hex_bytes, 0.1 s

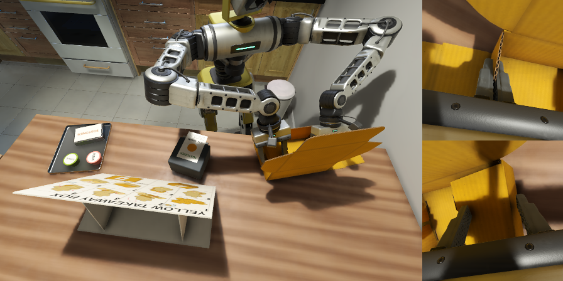R 218 575 302, 29 90 -33, -95 25 -18, 65. L 429 613 317, 10 76 -64, -99 -1 -16, 2. Base. Camera 660, 1 85 53, 100 -1 0

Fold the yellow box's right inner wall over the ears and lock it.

7EC81F84177A7FE7D8705800800800800800800FEE800800800
